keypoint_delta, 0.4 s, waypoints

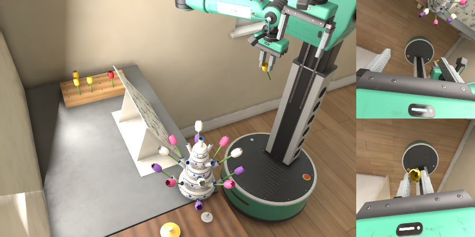R 330 647 966, 6 100 6, -70 0 71, 24. L 338 442 771, -1 100 0, -68 -1 74, 110. Base. Camera 1862, 1 69 73, 100 -2 0

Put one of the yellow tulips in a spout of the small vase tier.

R496501498501500505507500499 L496501499504502499504500499 B567499501
